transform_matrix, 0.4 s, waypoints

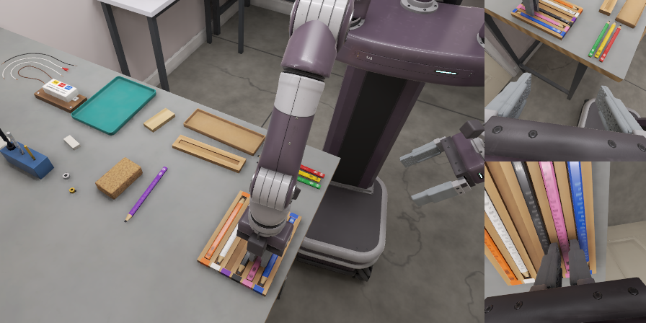R 588 -225 827, 10 -2 -100, 18 98 0, 16. L 387 40 946, 20 -70 -68, -98 -20 -8, 94. Camera 899 -180 1522, -61 -17 -78, -29 96 1
right matrix: -0.979 0.178 0.098 0.588 0.177 0.984 -0.017 -0.225 -0.100 0.000 -0.995 0.827; gripper: 0.016
left matrix: 0.080 -0.976 0.204 0.387 -0.681 -0.203 -0.704 0.040 0.728 -0.083 -0.680 0.946; gripper: 0.094

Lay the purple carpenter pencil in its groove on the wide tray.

right matrix: -0.976 0.169 0.141 0.571 0.167 0.986 -0.027 -0.272 -0.143 -0.003 -0.990 0.862
left matrix: 0.079 -0.976 0.205 0.387 -0.681 -0.203 -0.704 0.040 0.728 -0.084 -0.680 0.946
